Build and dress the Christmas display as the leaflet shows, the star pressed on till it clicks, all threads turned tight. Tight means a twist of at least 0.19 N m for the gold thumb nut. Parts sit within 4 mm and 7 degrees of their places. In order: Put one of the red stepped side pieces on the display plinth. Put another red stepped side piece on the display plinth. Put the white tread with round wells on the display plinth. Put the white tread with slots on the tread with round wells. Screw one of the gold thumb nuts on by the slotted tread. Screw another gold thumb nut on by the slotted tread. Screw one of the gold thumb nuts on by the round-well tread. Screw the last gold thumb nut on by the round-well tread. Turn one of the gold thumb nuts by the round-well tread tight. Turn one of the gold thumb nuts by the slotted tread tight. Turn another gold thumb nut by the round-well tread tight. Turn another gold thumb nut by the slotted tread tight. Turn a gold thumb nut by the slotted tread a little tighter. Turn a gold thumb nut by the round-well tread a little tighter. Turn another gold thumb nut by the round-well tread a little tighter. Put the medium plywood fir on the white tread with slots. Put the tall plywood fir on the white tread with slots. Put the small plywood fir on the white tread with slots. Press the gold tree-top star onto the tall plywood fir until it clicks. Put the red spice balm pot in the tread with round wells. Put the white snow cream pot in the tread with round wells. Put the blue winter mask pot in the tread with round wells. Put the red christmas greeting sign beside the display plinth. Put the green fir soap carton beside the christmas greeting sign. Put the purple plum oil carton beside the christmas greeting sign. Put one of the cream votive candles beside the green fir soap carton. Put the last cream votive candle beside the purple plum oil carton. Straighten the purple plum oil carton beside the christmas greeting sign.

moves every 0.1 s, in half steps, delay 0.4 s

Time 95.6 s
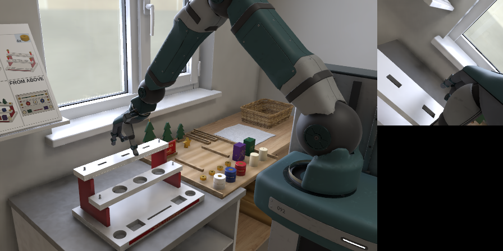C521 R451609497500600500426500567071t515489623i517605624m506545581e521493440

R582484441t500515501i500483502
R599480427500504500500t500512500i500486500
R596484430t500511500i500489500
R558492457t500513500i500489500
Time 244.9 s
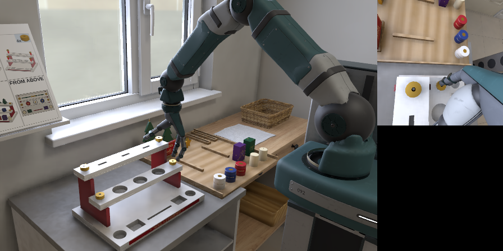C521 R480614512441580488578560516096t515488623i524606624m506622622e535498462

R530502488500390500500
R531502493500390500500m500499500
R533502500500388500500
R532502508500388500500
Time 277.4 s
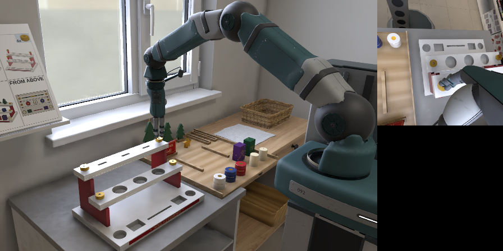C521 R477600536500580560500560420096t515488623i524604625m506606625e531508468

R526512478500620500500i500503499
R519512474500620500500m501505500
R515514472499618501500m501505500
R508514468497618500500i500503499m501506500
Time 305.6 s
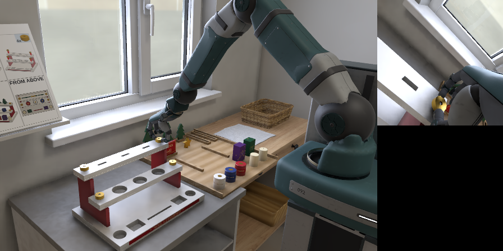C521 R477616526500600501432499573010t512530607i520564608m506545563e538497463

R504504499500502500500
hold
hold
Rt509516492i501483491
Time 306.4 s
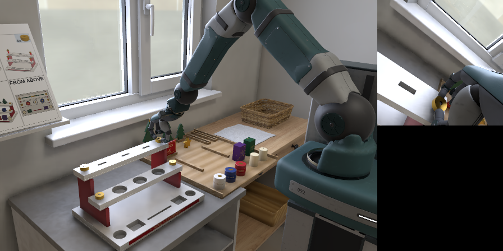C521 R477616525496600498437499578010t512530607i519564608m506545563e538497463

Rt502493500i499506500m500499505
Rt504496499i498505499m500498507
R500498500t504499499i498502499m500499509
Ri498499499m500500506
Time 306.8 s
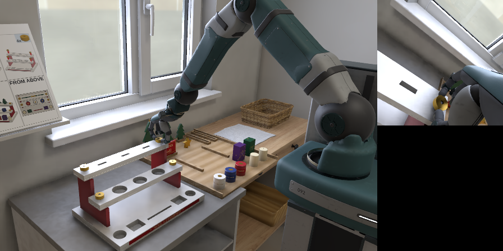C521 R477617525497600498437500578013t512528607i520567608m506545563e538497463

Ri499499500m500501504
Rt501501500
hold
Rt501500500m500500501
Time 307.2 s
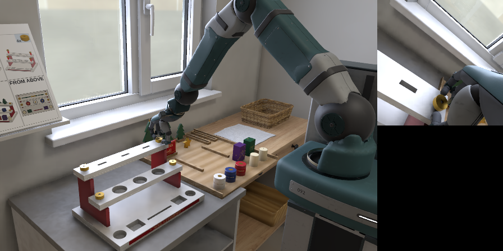C521 R477617525497600498438500578020t516523607i518571607m506543572e538497464

R500500500501498499500
R500500500510482490500
R497500500519464482500
R497498500525456480500
R499498501525458480500
R500500500515474486500
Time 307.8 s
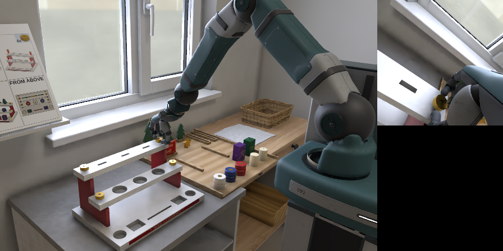C521 R477617525497600498437500578019t517523607i517571608m506544574e538497464

hold
hold
R500500500500500500500
hold
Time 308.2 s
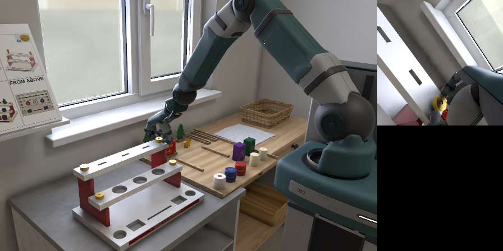C521 R477616526510598517416499554019t517523607i517571608m506544574e537497463

R499498499
Rt500505500i500495500
hold
Ri500495500
Ri501495500
Ri501495500
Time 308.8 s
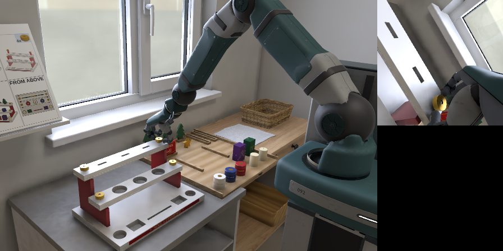C521 R477616526511598518415500552019t517523607i517571608m506544574e537497463

Rt501502500i500501500
R501500499t500499499i500499499
Rt500501498i500496498m500500498
Rt500504498i501493497m500500497
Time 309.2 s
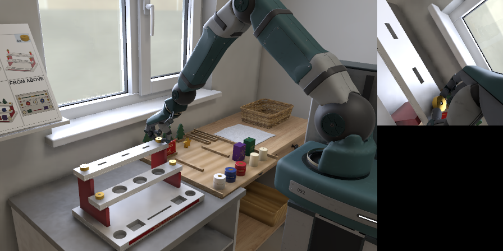C521 R477616526511598518415500552011t517528607i518564608m506544574e537497463

Ri501493497m500500497
Rt500505499i501493497m500500497
Ri501492497m500500497
Rm500500497
Rt501504498m500500497
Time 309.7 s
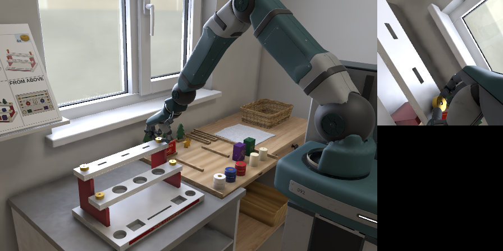C521 R477616526511598518415500552010t517529606i518564608m506544572e537497463

Rm500500497
Rt501506498i502490496m500500497
Rt501513494i503485492
R501500499500502500500t502518491i504480488m500501498
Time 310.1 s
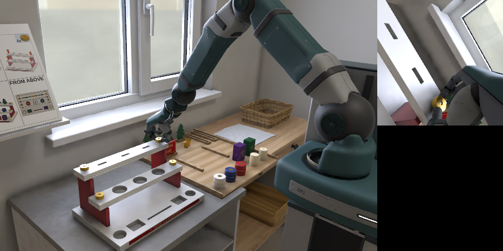C521 R477616526511598518415500552010t517529606i518564608m507544568e537497463

R501500499496508504500m500501498
R501500499490516507500t502519491i504479488
R501502499486520508500t502519490
R501502499487522509500m500500499
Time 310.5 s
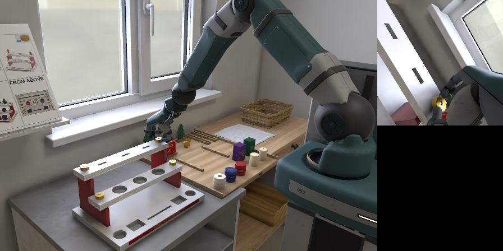C521 R477616526511598518415500553010t517530606i518564608m507544565e537497463

R503502500488522511500
R503502500490520510500
R504502499488520508500
R504502499488522511500t507520489
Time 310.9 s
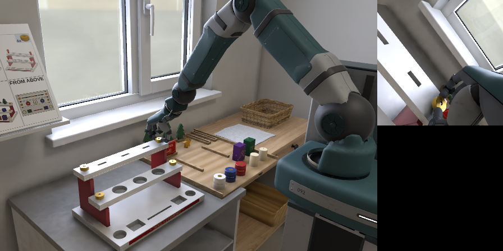C521 R477616526507599510422500562010t515530607i518564608m507545563e537497463

R504502499488522511500
R506502500488522511500
R506502500491522511500
R504504499491520511500
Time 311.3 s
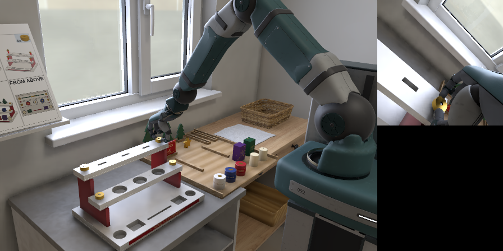C521 R477616525500600501432499573010t513530607i518564608m507545563e538497463

R504504499493514507500
R506504500497506503500
Rt511520489
hold
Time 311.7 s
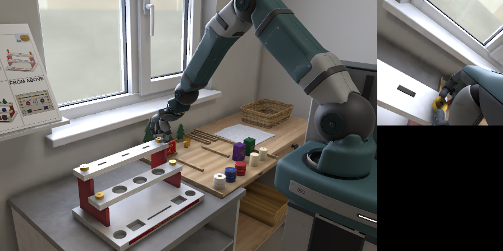C521 R476616525491600495443499582010t511530607i518565609m507545563e538497463

Rt509516493i502483492
Rt503506498i501494498
Rt500499500i501501500
Rt499496501i501503500
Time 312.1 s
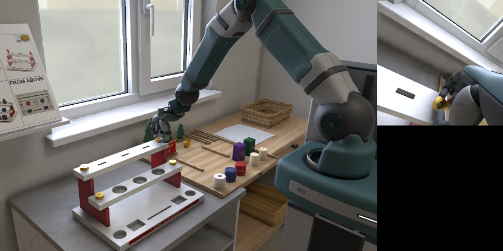C521 R476616525489599494446499584010t511530607i518565609m507545563e538497463

R503502500t499494501i500505500
Rt502493500i499506499m500499505
Rt504497499i498505499m500499506
Rt505499499i499501499m500500506
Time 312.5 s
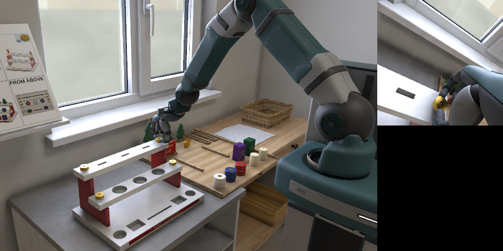C521 R476616525489599494447499585012t511529607i519566609m507545563e538497464

R500500500m500500506
Rt502500500m500500505
Rm500500504
Rt501500500
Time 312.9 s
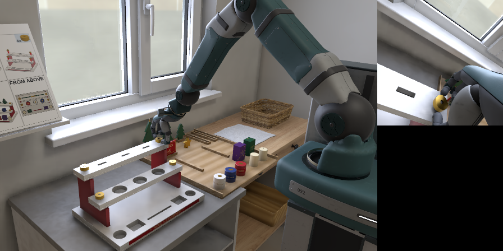C521 R477616525489599494447500585020t513523607i517572608m507544568e538497464

hold
R500498500
R500484500
R500472500
R501480499
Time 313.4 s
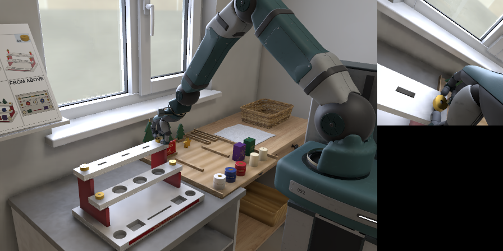C521 R477616525489599494447500585019t516523606i517571608m507544574e538497464

R500492500
hold
hold
R466498464506480495500
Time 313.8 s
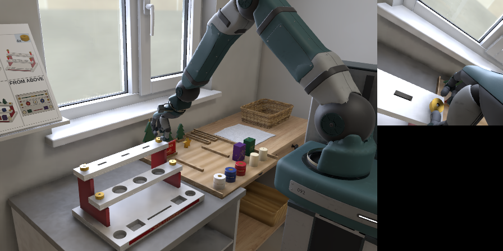C521 R477613525489599494447499585019t517523606i517571608m507544574e539495462

R432496427512460489500
R418494412515454489500
R418494412515454489500
R419494411516454491500
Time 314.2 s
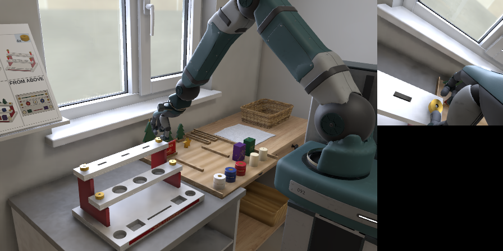C521 R476612524490599494446499584019t517523606i517571608m507544574e540495462

R420494408514454492500
R417494408514456492500
R417494408516456493500
R420494408516456493500
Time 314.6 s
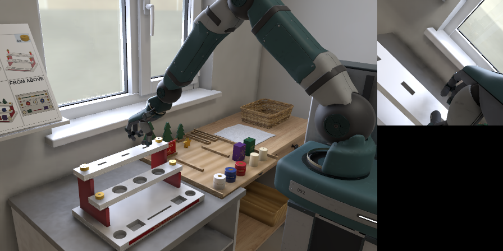C521 R459611507499600503420497560019t517523606i517571608m507544574e533494455

R421496410516456493500
R425506414517458495500
R433516423514464498500
R461514452507480499500
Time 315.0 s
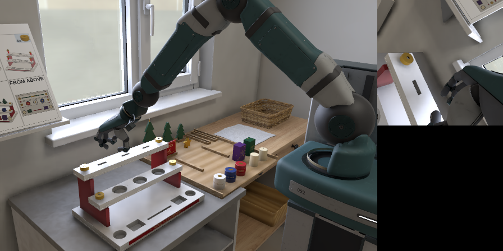C521 R442610488502599516404497529019t517523606i517571608m507544574e526496446

R488504481
hold
R500498497500500500500
hold
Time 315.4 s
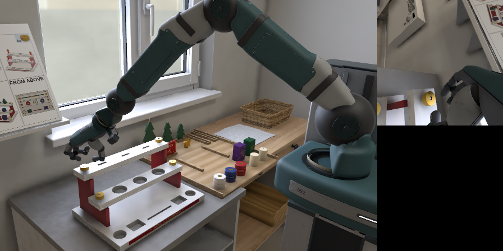C521 R426612472500596528400500500019t517523606i517571608m507544574e517501439

hold
R500508500
R500518500
R500522500
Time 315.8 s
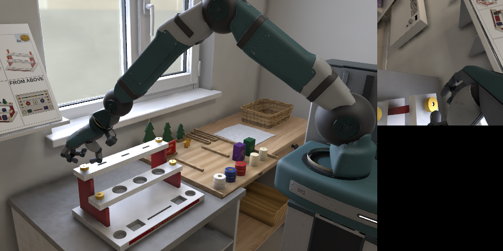C521 R426612471500596527400500499019t517523606i517571608m507544574e517501438

R503520500
R503510500499502501500
hold
R500500500500500500500
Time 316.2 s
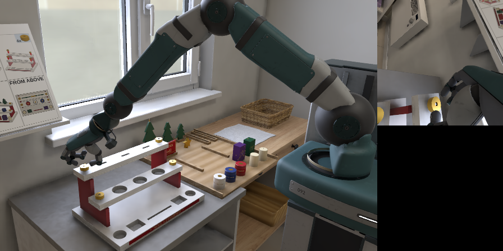C521 R426614471500596527400500500019t517523606i517571608m507544574e516502438

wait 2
R501500499
Rt501505500i500495500
hold
Ri501495500
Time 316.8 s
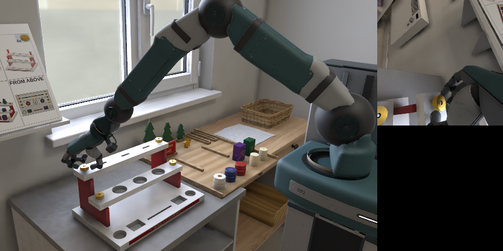C521 R426616471500596527400500500019t517523606i517571608m507544574e516504439

Ri500495500
Rt500501500i500501500
Rt500502500i500501500
Rt500503500
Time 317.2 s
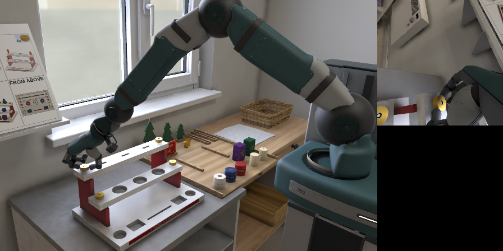C521 R427616471500596527400500500014t517527606i517567608m507544574e516503439

Rt500504500
Rt500500499i500497499
Rt500502498i501494498m500500497
Rt500504497i501493497
Rm500500497
Rt501504499i501496499m500500497
Rt500502500i500498500m500500497
Rm500500497
Rt500503499i500496499m500500497
